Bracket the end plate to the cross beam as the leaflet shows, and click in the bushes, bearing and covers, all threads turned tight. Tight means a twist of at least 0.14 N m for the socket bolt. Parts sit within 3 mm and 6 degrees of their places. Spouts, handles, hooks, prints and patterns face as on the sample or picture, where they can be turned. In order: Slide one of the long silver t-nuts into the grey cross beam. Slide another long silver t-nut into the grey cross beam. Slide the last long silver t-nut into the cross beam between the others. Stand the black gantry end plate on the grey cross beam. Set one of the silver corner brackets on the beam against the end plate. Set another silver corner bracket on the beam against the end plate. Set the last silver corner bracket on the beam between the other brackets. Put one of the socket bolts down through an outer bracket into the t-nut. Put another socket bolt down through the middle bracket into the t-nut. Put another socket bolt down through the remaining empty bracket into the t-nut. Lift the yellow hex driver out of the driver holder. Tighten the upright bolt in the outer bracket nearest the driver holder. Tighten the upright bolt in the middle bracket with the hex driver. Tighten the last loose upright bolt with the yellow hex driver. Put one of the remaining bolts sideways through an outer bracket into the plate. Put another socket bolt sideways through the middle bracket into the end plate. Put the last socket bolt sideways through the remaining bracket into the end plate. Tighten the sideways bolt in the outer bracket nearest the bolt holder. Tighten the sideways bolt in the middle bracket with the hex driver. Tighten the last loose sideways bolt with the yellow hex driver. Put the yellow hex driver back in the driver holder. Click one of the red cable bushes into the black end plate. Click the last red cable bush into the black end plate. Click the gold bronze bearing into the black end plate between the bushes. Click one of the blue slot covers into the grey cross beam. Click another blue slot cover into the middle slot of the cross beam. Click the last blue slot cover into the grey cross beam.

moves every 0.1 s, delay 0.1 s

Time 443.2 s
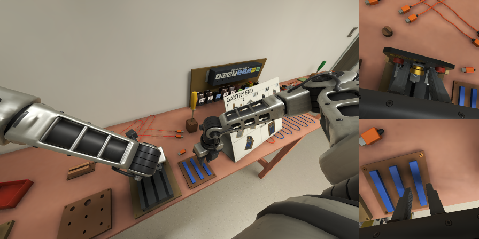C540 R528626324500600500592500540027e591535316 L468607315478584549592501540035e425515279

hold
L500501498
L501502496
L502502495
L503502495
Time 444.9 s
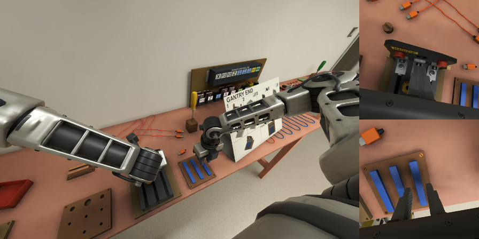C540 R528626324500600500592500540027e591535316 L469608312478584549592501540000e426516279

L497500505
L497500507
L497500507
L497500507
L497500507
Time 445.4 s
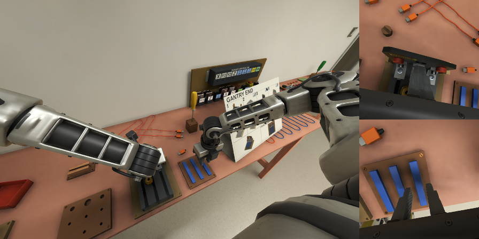C540 R528626324500600500592500540027e591535316 L468608315478584549592501540000e425516279

L497500507
L497500506
L498500505
hold
hold
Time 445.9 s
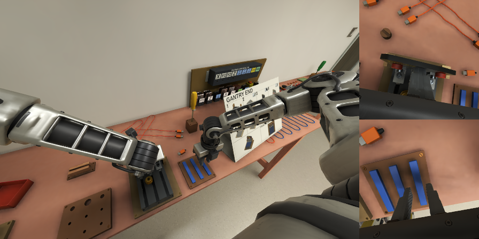C540 R528626324500600500592500540027e591535316 L467608318478585548592501540000e424516279

L499499503
L499499501
L501499497
L503499493
L505499490
L505500490e505497501
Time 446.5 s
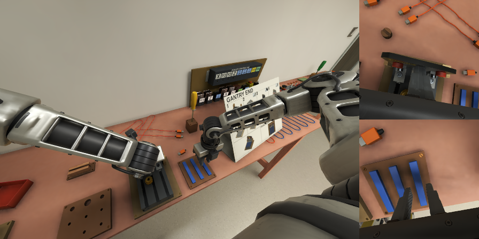C540 R528626324500600500592500540027e591535316 L467608316478584549592501540000e425516279

L504501493
L502501495
L501500497
hold
hold
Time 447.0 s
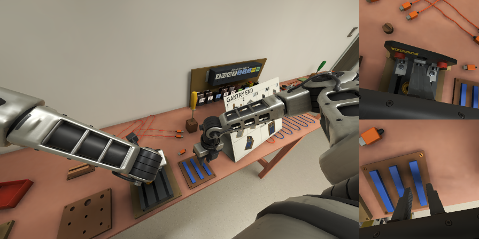C540 R528626324500600500592500540027e591535316 L469608313478584549592501540000e426515279

hold
L499500502
L498500504
L497500506
L497500507
L496500508
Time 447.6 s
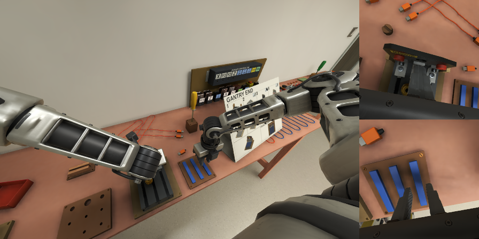C540 R528626324500600500592500540027e591535316 L468608314478584549592501540000e426515279

L496500509
L496500508
L497500508
L496500508
L496500509
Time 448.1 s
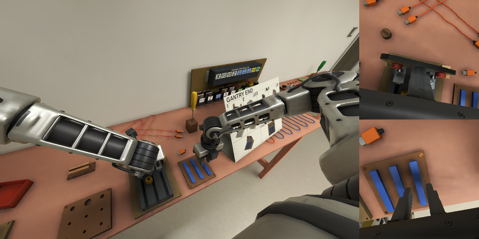C540 R528626324500600500592500540027e591535316 L467608318478585548592501540000e425515279

L496500509
hold
L497500507
L498500505
L500500500
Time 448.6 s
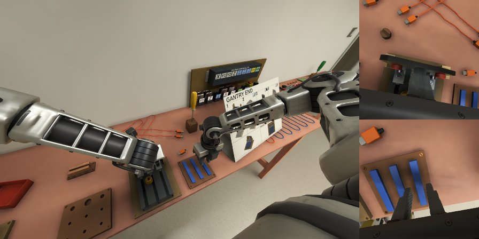C540 R528626324500600500592500540027e591535316 L467608318478585548592501540000e424515279

L502499495
L504499490
L506499488
L505500491
L503501495
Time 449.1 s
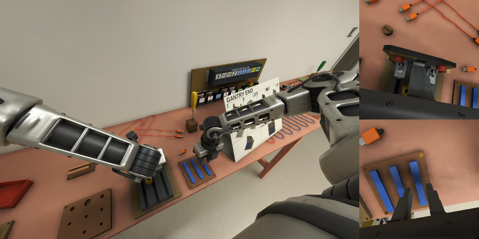C540 R528626324500600500592500540027e591535316 L469608314478584549592501540000e426515279

L501501497
hold
hold
hold
L499500502
L499500503
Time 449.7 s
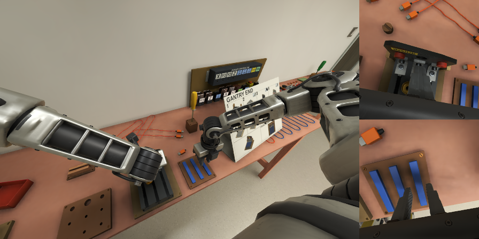C540 R528626324500600500592500540027e591535316 L469608313478584549592501540000e426516279

L498500505
L497500507
L496500508
L496500507
L497500507
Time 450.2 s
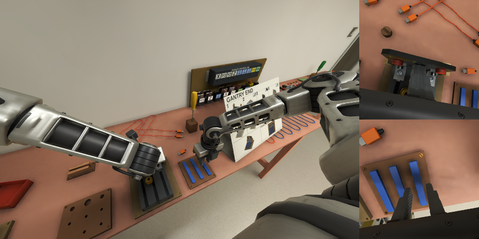C540 R528626324500600500592500540027e591535316 L468608316478584549592501540000e425516279

L497500507
L497500508
L495499510
L495499511
L494499512
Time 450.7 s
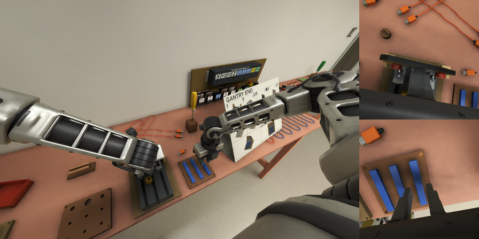C540 R528626324500600500592500540027e590535317 L467608318479585548592501540000e424516279

hold
hold
L495499510
L496499507
L499499502
L501499496
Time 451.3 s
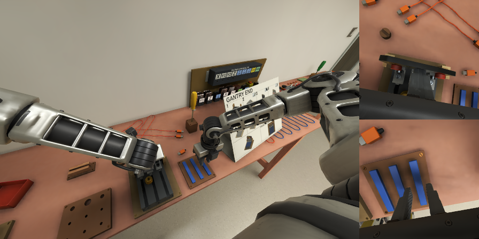C540 R528626324500600500592500540027e591535316 L467608318479585548592501540000e424516279

L504499490
L506498487
L505499489
L503500494
hold
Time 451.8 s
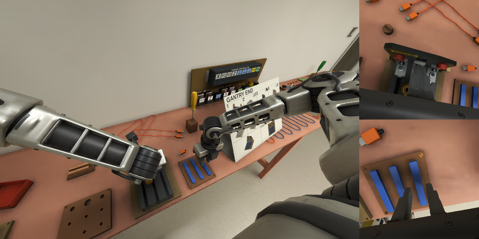C540 R528626324500600500592500540027e591535316 L469608313478584549592501540000e425516279

hold
L500500499
hold
L500500499500500500530
L501497498
